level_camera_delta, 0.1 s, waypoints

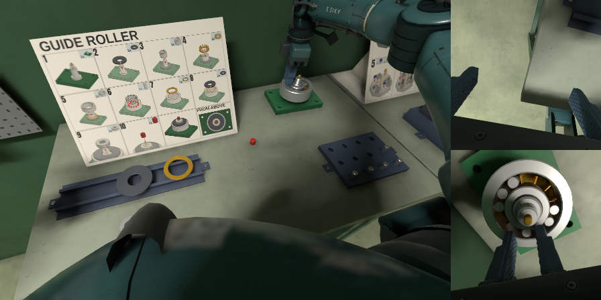R 202 384 596, 0 100 0, -2 0 -100, 24. L -416 320 79, 0 100 0, 96 0 29, 110. Base. Head -17 52. Camera 465, 0 78 62, 100 0 0

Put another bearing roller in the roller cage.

R505456495500500500500 L500500500 B501500500 E502500
